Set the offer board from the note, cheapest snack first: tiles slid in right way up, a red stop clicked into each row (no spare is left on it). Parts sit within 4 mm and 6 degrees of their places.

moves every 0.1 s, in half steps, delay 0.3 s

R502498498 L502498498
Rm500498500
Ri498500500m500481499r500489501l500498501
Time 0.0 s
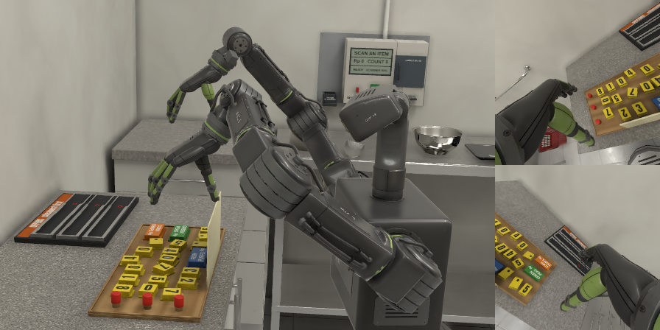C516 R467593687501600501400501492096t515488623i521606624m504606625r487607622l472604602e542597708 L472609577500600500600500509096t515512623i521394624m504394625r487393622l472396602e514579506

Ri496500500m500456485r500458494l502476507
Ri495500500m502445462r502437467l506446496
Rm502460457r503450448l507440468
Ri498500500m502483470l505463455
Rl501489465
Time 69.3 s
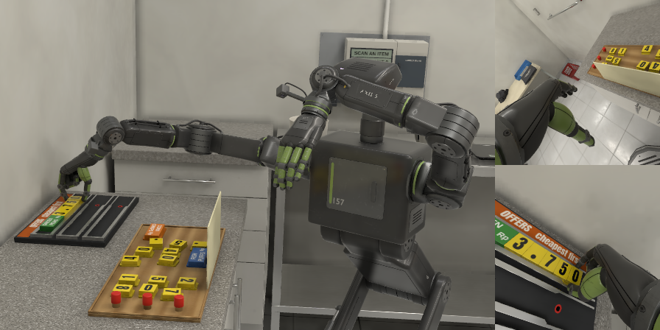C516 R380660721500600500400500509023t515521624i515573625m507545563r490542556l478542551e466624764 L528609616500600500554500584096t515512623i521394624m504394625r487393622l472396602e610578606

R505492528i500501500m500500506l501498504
R510494535500498498500m500500505r500500503l500499504
R516496534500496498500m500499505r500500502l501499504
R526496522498492500500r500500502
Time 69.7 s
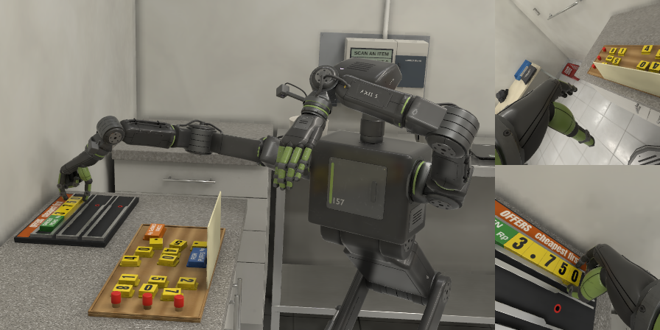C516 R380660722500600500400500508026t515519624i515575625m507544567r490540559l479540554e466625765 L528609616500600500554500584096t515512623i521394624m504394625r487393622l472396602e610578606

R536498506498488502500r500500502
R530502497500490500500r500500502
R519502491500494500500
R508502478
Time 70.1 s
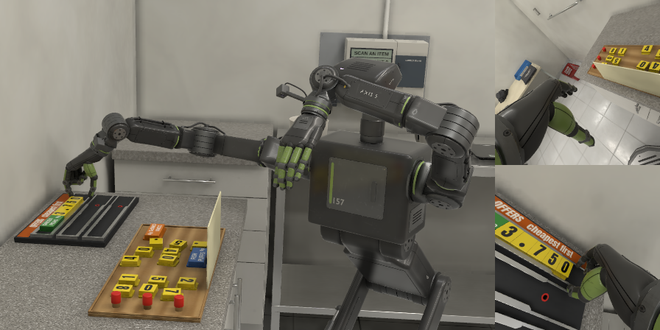C516 R383659729501600499400501505026t515518624i515575625m507543574r490540564l479539559e470628770 L528609616500600500554500584096t515512623i521394624m504394625r487393622l472396602e610578606

R500500467
R498498466
R501498471
R502498475
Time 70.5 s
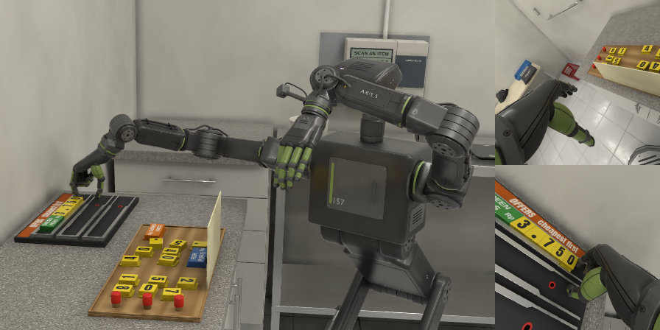C516 R387660728500600499400500500026t515518624i515575625m507543574r490540566l479539559e471630773 L528608616500600500554500584096t515512623i521394624m504394625r487393622l472396602e610578606

R501498480
R500498486
R501498492
R502496500
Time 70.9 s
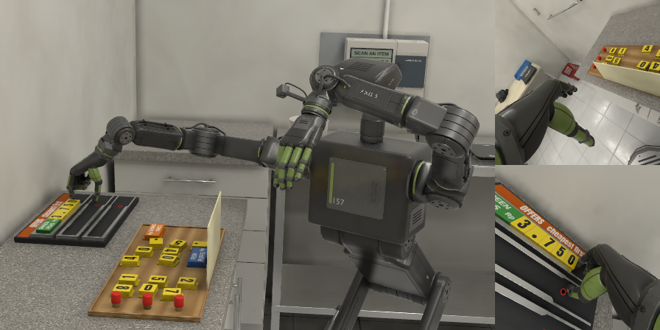C516 R387661720500600499400500500026t515518624i515575625m507543574r490540566l479539559e469628769 L528609616500600500554500584096t515512623i521394624m504394625r487393622l472396602e610578606

R503496506500498500500i500501500
R503496506
hold
hold
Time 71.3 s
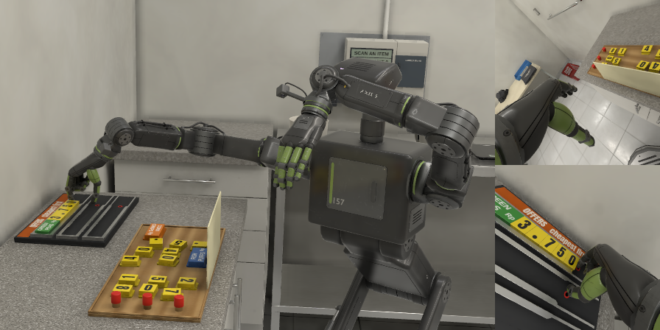C516 R387661718500600499400500500026t515518624i515575625m507543574r490540566l479539559e468627768 L528608616500600500554500584096t515512623i521394624m504394625r487393622l472396602e610578606

R502492502
R504486501
R508478497500494500500
R512474490500486500500
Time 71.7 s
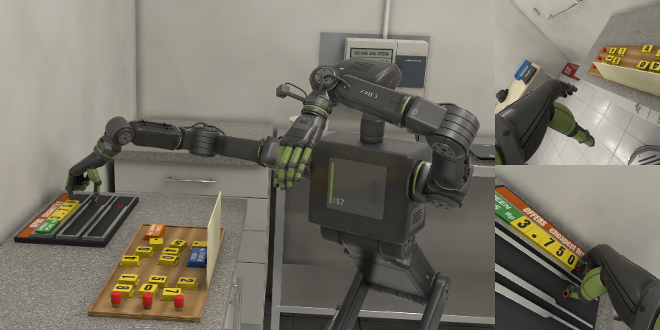C516 R387660719501600499400501499026t515518624i515576625m507543574r490540566l479539559e469627769 L528609616500600500554500584096t515512623i521394624m504394625r487393622l472396602e610578606

R523476480500468500500
R538482471500448500500
R548488461500430500500
R555494454500420500500
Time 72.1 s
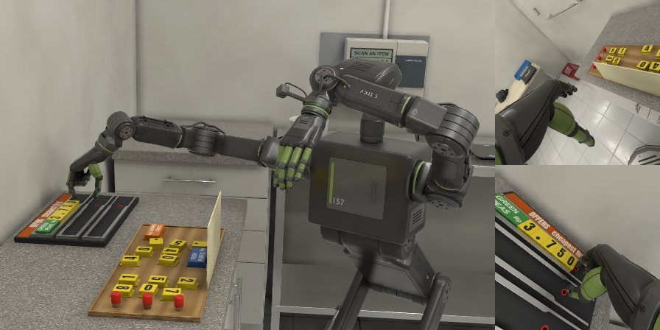C516 R388656718501600499400501491026t515518624i515576625m507543574r490540566l479539559e469627769 L528609616500600500554500584096t515512623i521394624m504394625r487393622l472396602e610578606

R559496451500416500500
R558498449498414500500
R558498449498412500500
R560498451500412500500
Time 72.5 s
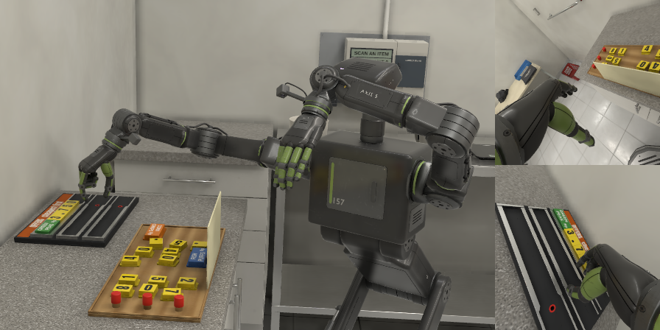C516 R399655709501600500420501441026t515518624i515576625m507543574r490540566l479539559e471629772 L528609616500600500554500584096t515512623i521394624m504394625r487393622l472396602e610578606

R559498451500412500500
R559498451500412498500
R559498451500414498500
R559498451500414500500e476466445
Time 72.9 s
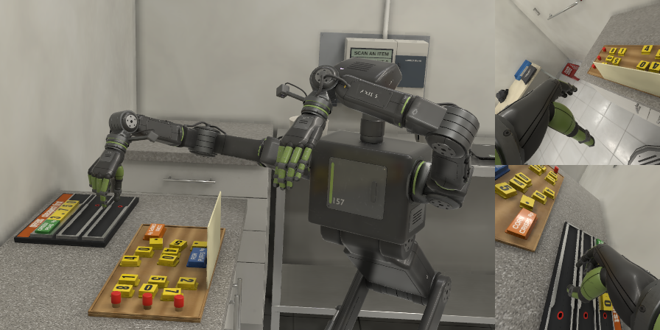C516 R410655699501600501465501406026t515518624i515576625m507543574r490540566l479539559e469627770 L528609616500600500554500584096t515512623i521394624m504394625r487393622l472396602e610578606

R559496451500412500500e477460439
R559494451498412500500
R559498453500414500500
R557500454500414500500
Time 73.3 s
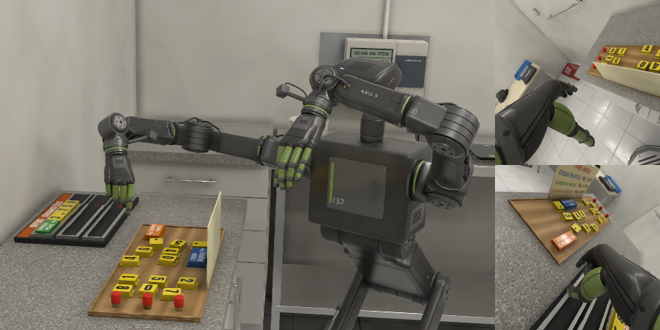C516 R423655689502600502531501405026t515518624i515576625m507543574r490540566l479539559e464621760 L528608616500600500554500584096t515512623i521394624m504394625r487393622l472396602e610578606

R555500454500416500500
R551502457500424500500e491480424
R541504467500440500500e496484440
R529506479500458500500e499494460
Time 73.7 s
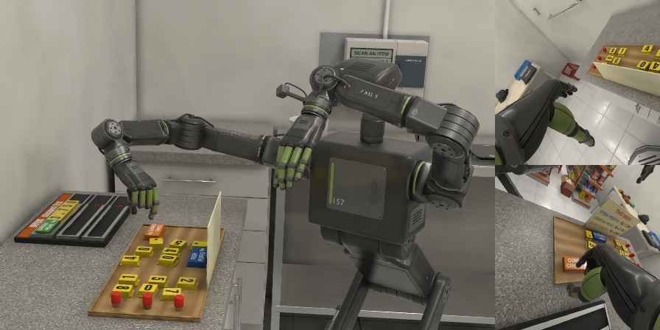C516 R437655677500600502588501452026t515518624i515576625m507543574r490540566l479539559e459615744 L528609616500600500554500584096t515512623i521394624m504394625r487393622l472396602e610578606

R517508491500476500500e498502476
R508506497e498502490
R504504499500498500500
hold
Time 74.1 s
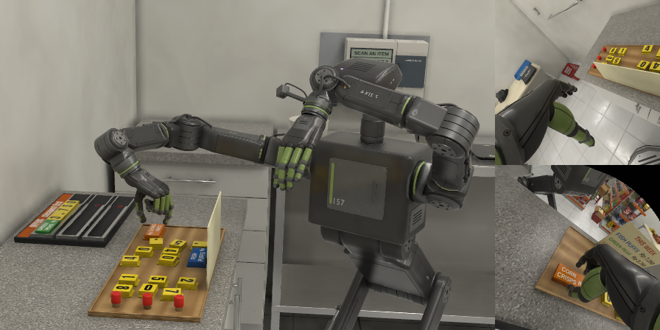C516 R444657670500600502600500491026t515518624i515576625m507543574r490540566l479539559e458612730 L528609616500600500554500584096t515512623i521394624m504394625r487393622l472396602e610578606

hold
R502498500
hold
R502498502
hold
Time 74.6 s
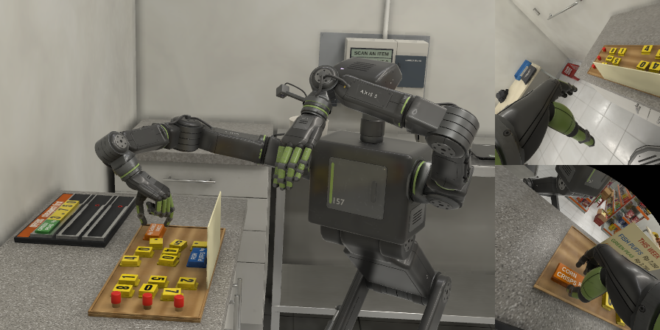C516 R445658670500600502600500493026t515518624i515576625m507543574r490540566l479539559e458612729 L528609616500600500554500584096t515512623i521394624m504394625r487393622l472396602e610578606

hold
R502506500
R502516500498502500500
R502518502
R502512502t500504500i500495500
R504506501
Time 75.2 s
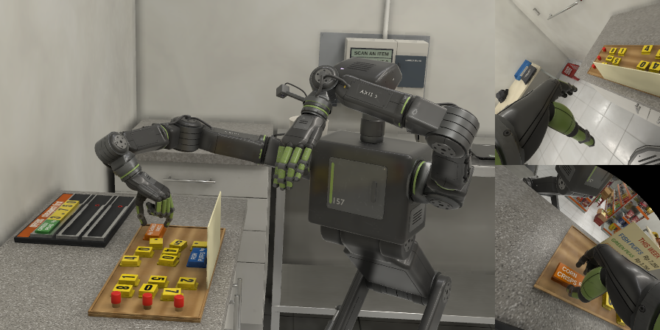C516 R445659670500600502600500493026t515518624i515576625m507543574r490540566l479539559e458613729 L528609616500600500554500584096t515512623i521394624m504394625r487393622l472396602e610578606

R504502499t500504500
Rt500503500i500496500
Rt500503500i500495500
R502492502t500501500i500498500
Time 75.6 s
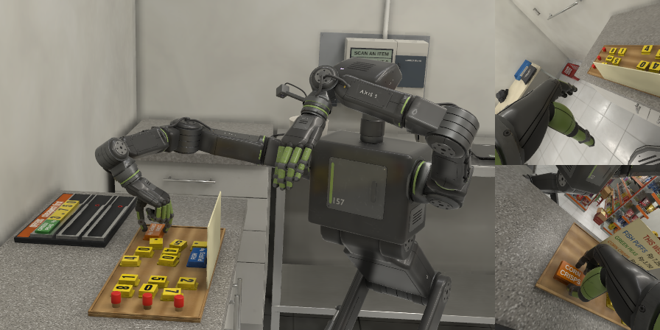C516 R445662670500600502600500492022t515521624i515572625m507543574r490540566l479539559e458614730 L528609616500600500554500584096t515512623i521394624m504394625r487393622l472396602e610578606

R502488502t500507499i501492498m500500498r500501499l500501499
R502480502t501514497i502486496m500500497r500500497l500500497
R500474502500502500500t501517496i502485496m500500497
R497472509500512500500t501518496i502485496m500500497r500500497l501500497
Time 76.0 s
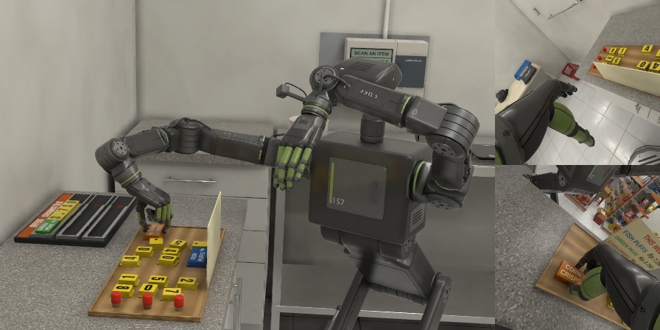C516 R445662670500600502600500492020t515522624i515571626m507543574r490540566l479539559e458614730 L528609616500600500554500584096t515512623i521394624m504394625r487393622l472396602e610578606

R491472516500524502500m500500497r500500497
R481476532501544504500t502517496m500500497r500500497l501501498
R471484544501564504500m500500497r500500497l500500498e508506572
R465490553500576502500e515514585
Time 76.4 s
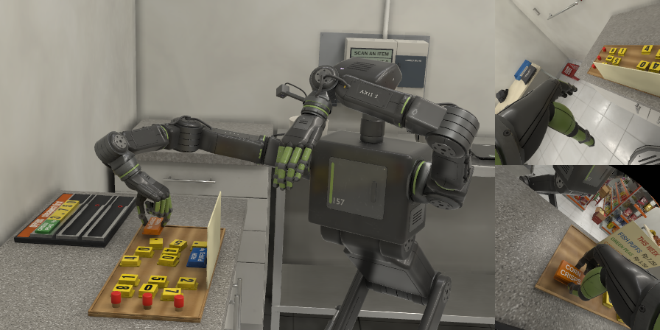C516 R444658671500600502599500488018t515523624i515569625m507543571r490540562l479539556e458613731 L528609616500600500554500584096t515512623i521394624m504394625r487393622l472396602e610578606

R463494555502582502500m500500497r500501497l500500498e519524586
R461498557503586504500
R459498556503586504500
R459496556504586501500m500501498r499501499l500501499
